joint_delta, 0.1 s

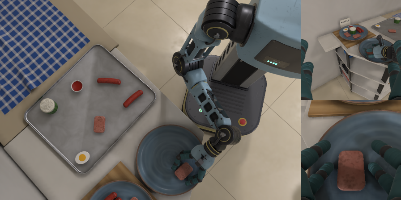R joints 4 14 -36 111 -39 -85 157, 504 -195 39, 70 -45 -55, -54 -84 0, 54, tips 19 -35 131, 19 35 131, -19 34 131, -19 -34 131. L joints 12 39 12 131 -86 71 -116, 445 154 338, 47 -85 -25, -88 -47 -5, 112, tips 19 66 131, 19 -66 131, -19 -66 131, -19 66 131. Torso joints 635. Base. Camera 514 -318 1104, -22 -6 -97, -27 96 0

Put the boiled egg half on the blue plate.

R500500500500500500500501t500500500i500500500m500501500r500499500 B500500500
